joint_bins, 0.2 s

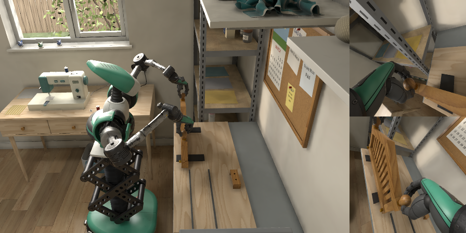R joints 142 72 -109 121 108 -66 8, 440 -183 254, 0 0 -100, 74 67 0, 29, tips 15 25 124, 24 69 125, 7 70 125, -10 41 58, -21 40 53. L joints 152 62 -119 125 83 -100 99, 442 266 250, 0 -1 -100, -71 -71 1, 26, tips 16 -25 124, 24 -67 125, 7 -67 125, -10 -40 60, -21 -40 54. Torso joints 219. Base. Camera 425 -1531 1185, -2 85 -52, 100 1 -3

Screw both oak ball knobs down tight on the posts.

146 122 114 142 96 121 203 39 128 128 128 128 128 128 128 128 128 128 129 127 128 129 127 123 152 137 136 121 151 70 31 128 128 128 128 128 128 128 128 128 128 128 127 128 127 127 128 128 128 128
